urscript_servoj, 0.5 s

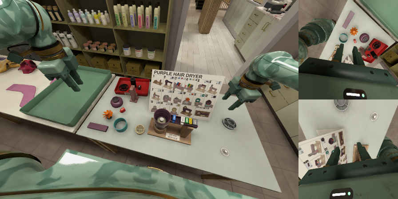R joints 86 54 -85 96 120 -108 -26, 485 -306 246, -1 0 -100, -98 -21 1, 53. L joints 104 79 -83 127 147 -127 23, 342 351 369, 0 -1 -100, 95 32 0, 28. Torso joints 392. Base. Head 12 52. Camera 122 16 642, 60 13 -79, 21 -98 0
servoj([1.4986, 0.9458, -1.4802, 1.6826, 2.0863, -1.8820, -0.4476]) # right
rq_move(132) # right
servoj([1.8144, 1.3844, -1.4405, 2.2086, 2.5628, -2.2224, 0.3979]) # left
rq_move(189) # left
set_torso([0.392])
set_base([0.000, 0.000, 0.0000])
set_head([0.2098, 0.9085])

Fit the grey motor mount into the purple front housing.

servoj([1.2964, 0.9714, -1.4361, 1.4099, 1.8947, -1.6581, -0.7132]) # right
set_base([0.000, 0.000, -0.0001])
set_head([0.2079, 0.9075])
